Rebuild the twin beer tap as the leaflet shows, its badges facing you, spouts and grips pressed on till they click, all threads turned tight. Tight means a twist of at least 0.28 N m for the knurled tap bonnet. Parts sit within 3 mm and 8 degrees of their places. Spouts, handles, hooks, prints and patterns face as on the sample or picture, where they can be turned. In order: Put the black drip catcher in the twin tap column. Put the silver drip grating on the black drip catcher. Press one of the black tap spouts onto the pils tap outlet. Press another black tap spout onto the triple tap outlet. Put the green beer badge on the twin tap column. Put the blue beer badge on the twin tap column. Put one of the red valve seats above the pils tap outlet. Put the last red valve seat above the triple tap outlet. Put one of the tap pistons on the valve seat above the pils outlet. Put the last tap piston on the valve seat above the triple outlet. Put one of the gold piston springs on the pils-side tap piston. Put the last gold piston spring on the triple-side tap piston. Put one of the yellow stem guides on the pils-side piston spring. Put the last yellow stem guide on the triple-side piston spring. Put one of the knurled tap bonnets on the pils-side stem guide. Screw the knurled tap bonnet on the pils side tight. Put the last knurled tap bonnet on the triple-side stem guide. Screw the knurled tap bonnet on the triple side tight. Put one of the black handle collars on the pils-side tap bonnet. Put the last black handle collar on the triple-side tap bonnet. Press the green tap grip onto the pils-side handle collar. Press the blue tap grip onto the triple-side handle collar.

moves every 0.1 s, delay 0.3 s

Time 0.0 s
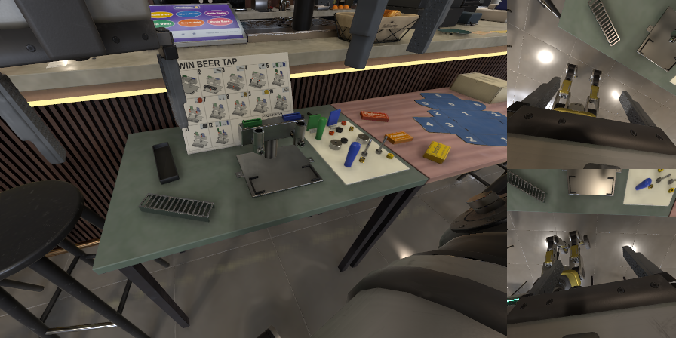C543 R540516316500600500585500553110e598481279 L466531297500600500585500553110e413488249 E468542

hold
B500500497
B500500490
B500500481
B500500471
R501500500 B500500461
L501500500 B500500453
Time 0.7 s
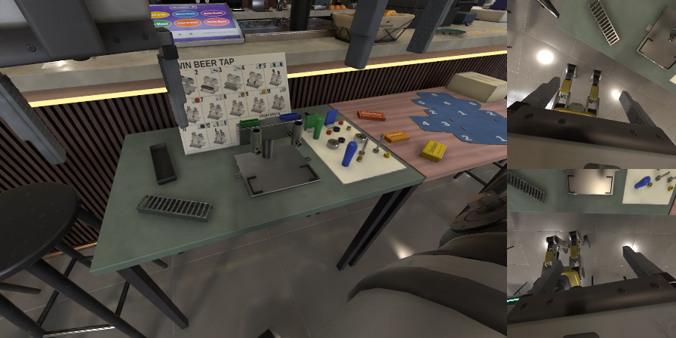C543 R540516316500600500585500553110e598481279 L466531297500600500585500553110e413488249 E468542

B500500445
B500500438
B500500431
B500500426
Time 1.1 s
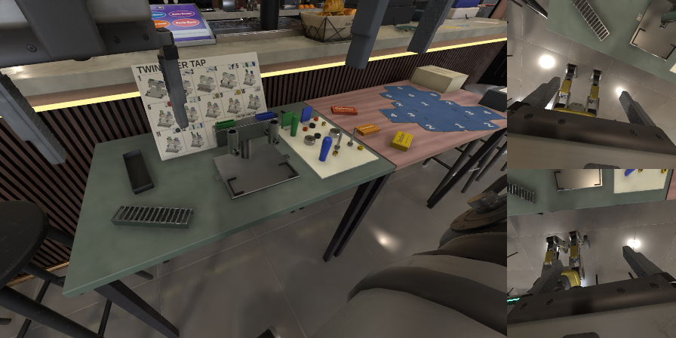C543 R540516316500600500585500553110e598481279 L466531297500600500585500553110e413488249 E468542

R501500499 B500500423
B500500420
B500500418
B500500417
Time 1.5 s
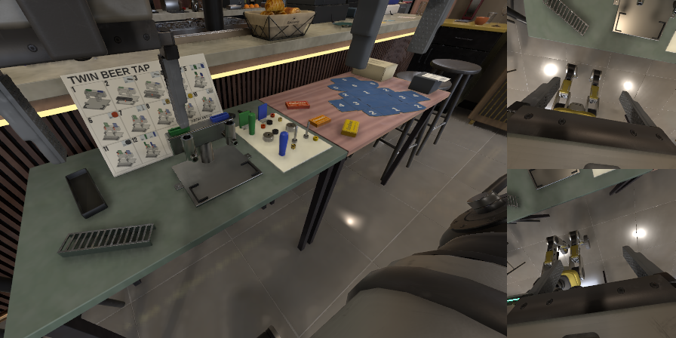C543 R540516316500600500585500553110e599482279 L466531297500600500585500553110e413488249 E468542

B500500418
B500500421
B500500424
B500500428
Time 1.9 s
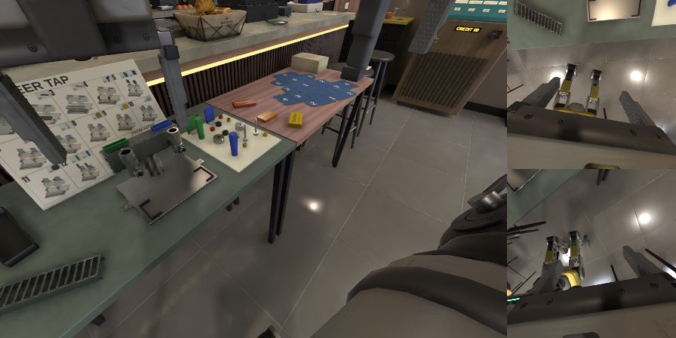C543 R540516316500600500585500553110e599482279 L466531297500600500585500553110e413488249 E468542

B500500433
B500500440
B500500447
R499500500 B500500455
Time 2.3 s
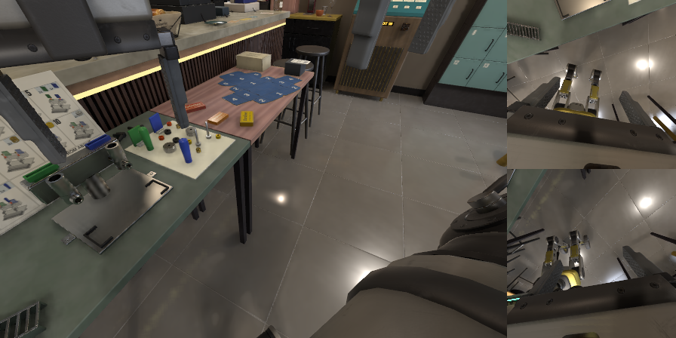C543 R540516316500600500585500553110e599482279 L466531297500600500585500553110e413488249 E468542

B500500463
B500500473
R499500501 B500500483
L499500500 B500500493
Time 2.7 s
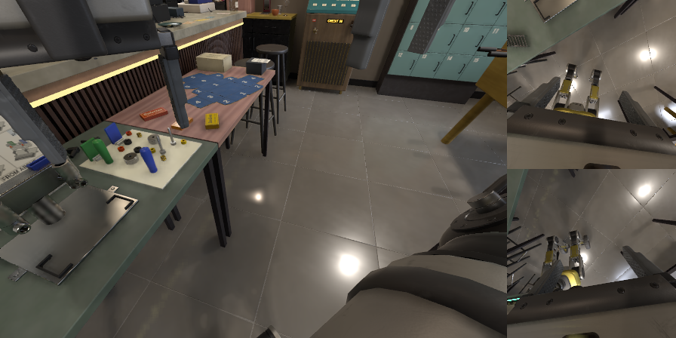C543 R540516316500600500585500553110e598482279 L466531297500600500585500553110e413488249 E468542

B506500498
B518500498
B532500496
B545500495
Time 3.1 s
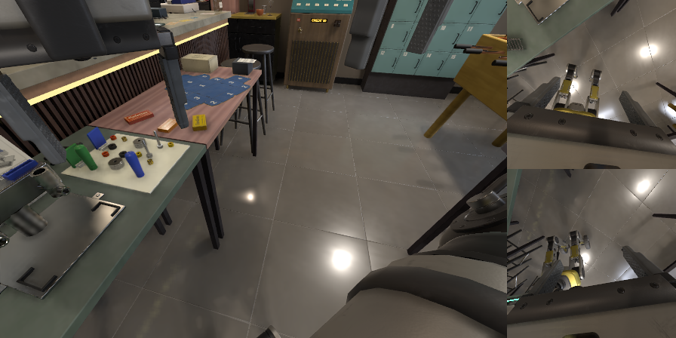C542 R540516316500600500585500553110e598481279 L466531297500600500585500553110e413488250 E468542

B554500493
B560499492
B563499492
B562500493
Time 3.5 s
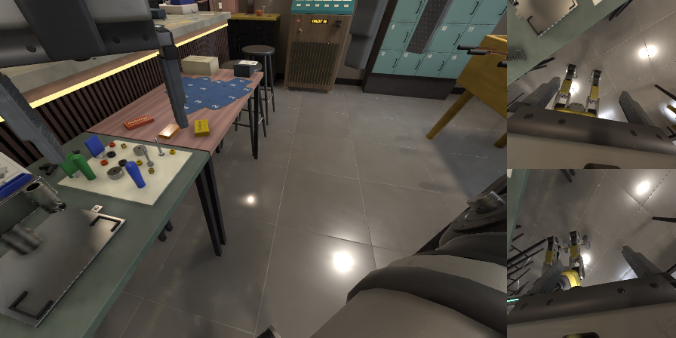C542 R540516316500600500585500553110e598481279 L466531297500600500585500553110e413488250 E468542

B558500493
B550500494
B539499495
B527500496
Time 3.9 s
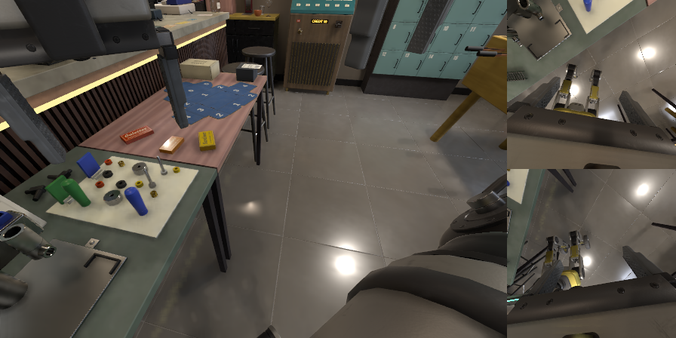C543 R540516316500600500585500553110e599481279 L466531297500600500585500553110e413488249 E468542

B513500498
B503500503
B501500513
B504500524
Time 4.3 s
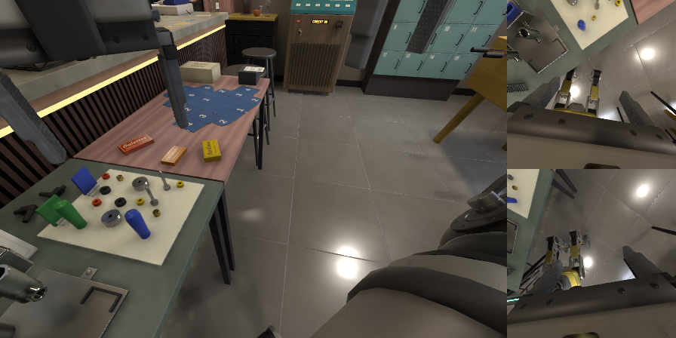C543 R540516316500600500585500553110e599481279 L466531297500600500585500553110e413488249 E468542

R498500501 B507500535
R498500501 B509500546
L499500499 B510501555
B512501563
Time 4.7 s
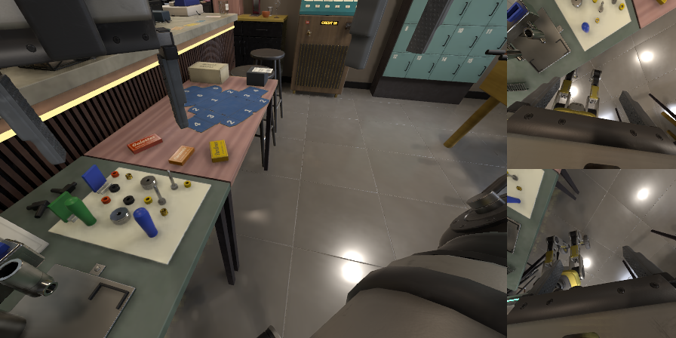C543 R540516316500600500585500553110e598481279 L466531297500600500585500553110e413488249 E468542

R499500500 B513501569
B514501575
B514501578
B515501580
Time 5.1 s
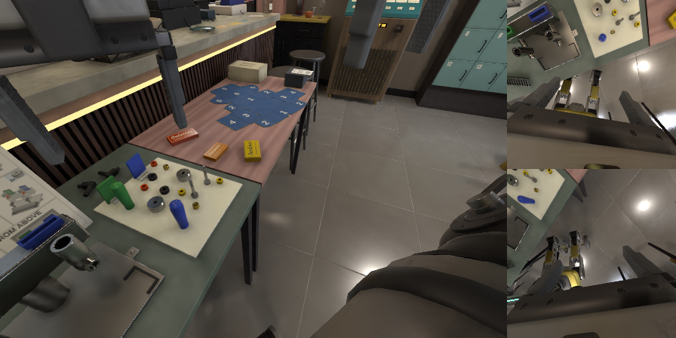C543 R539516316500600500585500553110e598481279 L466531297500600500585500553110e413488249 E468542

B515501580
B514501578
B513501575
B513501570
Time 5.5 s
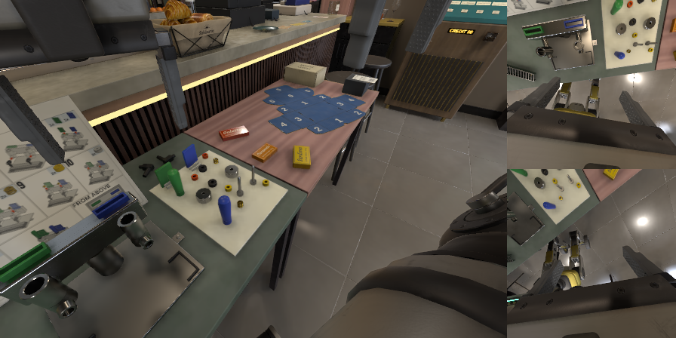C543 R539516316500600500585500553110e598481279 L466531297500600500585500553110e413488249 E468542

R500500500 B512500563
B510500555
B508500546
B506501536
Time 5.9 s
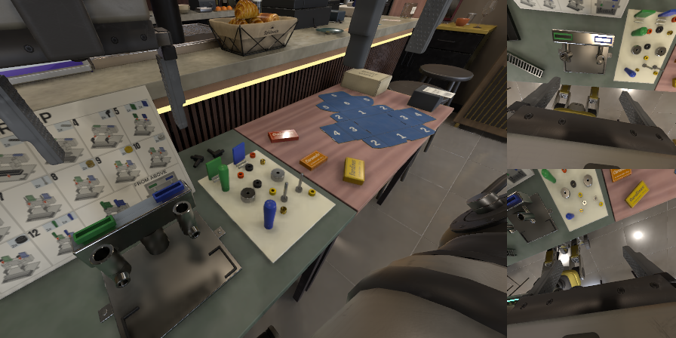C543 R539516316500600500585500553110e598481279 L466531297500600500585500553110e413488249 E468542

B505501525
R501500500 B503500513
R502500499 L501500501
hold
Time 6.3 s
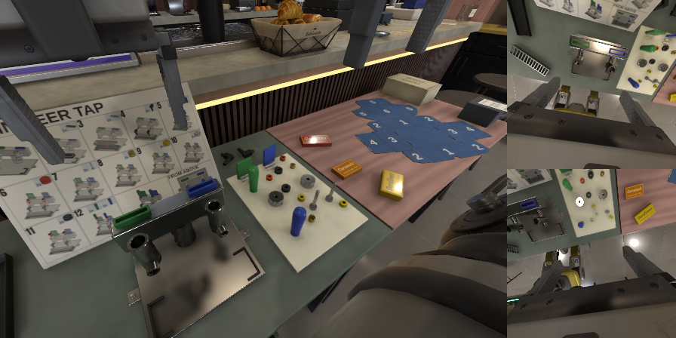C543 R539516316500600500585500553110e598481279 L466531297500600500585500553110e413488249 E468542

hold
hold
L500500500
hold
